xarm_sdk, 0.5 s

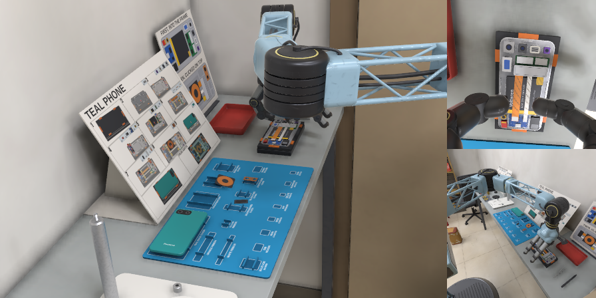R 612 -199 59, 0 -1 -100, -100 3 0, 27, tips 0 -27 158, 30 125 157, 0 24 160, -30 125 157. Camera 318 1273 759, 27 -85 -46, -96 -27 -7
arm.set_servo_cartesian([612.1, -199.0, 59.3, -179.8, -0.5, -91.6])
arm.set_gripper_position(153)
arm.move_thumb(0.0, -27.1, 158.0)
arm.move_index(30.3, 124.7, 156.7)
arm.move_middle(0.0, 23.6, 160.0)
arm.move_ring(-30.3, 124.6, 156.8)

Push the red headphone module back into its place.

arm.set_servo_cartesian([638.8, -135.9, 48.6, -179.7, -0.8, -87.7])
arm.set_gripper_position(97)
arm.move_thumb(0.0, -22.5, 157.4)
arm.move_index(30.3, 124.2, 156.4)
arm.move_middle(0.0, 16.6, 160.0)
arm.move_ring(-30.3, 125.7, 156.8)
